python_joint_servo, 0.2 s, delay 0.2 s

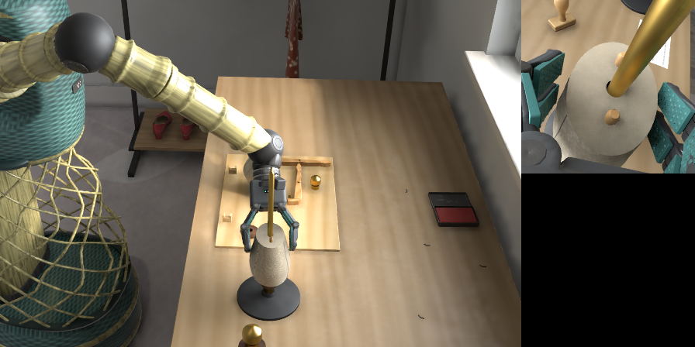R joints 127 28 23 96 77 76 134, 838 -456 167, 21 -76 -61, -97 -26 0, 89. Torso joints 576. Base. Camera 1039 -1628 1220, -15 80 -58, 98 20 1
arm.servo_j([2.208, 0.489, 0.404, 1.674, 1.352, 1.323, 2.339])
arm.gripper.move(0.089)
torso.move(0.576)
base.move(0.000, 0.000, 0.000)

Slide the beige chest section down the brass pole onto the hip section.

arm.servo_j([2.208, 0.489, 0.404, 1.674, 1.351, 1.322, 2.340])
arm.gripper.move(0.112)
